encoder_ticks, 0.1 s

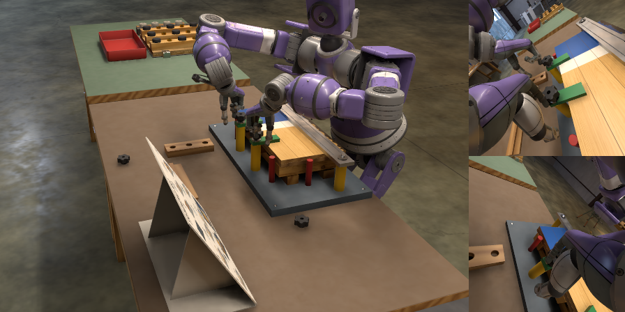R joints 135 34 -107 107 124 -107 -139, 381 -154 165, 0 0 -100, -87 -50 0, 30, tips 15 14 124, 15 74 125, 6 44 74, -10 40 66. L joints 127 48 -96 123 106 -51 -19, 387 29 164, 0 0 -100, 0 100 0, 28, tips 15 -14 124, 16 -72 125, 6 -43 74, -10 -40 66. Torso joints 401. Base. Camera 1250 1176 847, -49 -74 -46, -83 55 0
3581,2437,828,3261,3463,825,462,30,15,14,124,15,74,125,6,44,74,-10,40,66,3488,2593,954,3453,3253,1465,1833,28,15,-14,124,16,-72,125,6,-43,74,-10,-40,66,401,0,0,2048

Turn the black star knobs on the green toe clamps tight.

3604,2475,810,3323,3468,841,474,32,14,14,124,15,76,125,6,44,74,-10,40,66,3490,2545,953,3440,3228,1477,1877,30,15,-14,124,14,-78,125,6,-43,74,-10,-40,66,400,0,0,2048
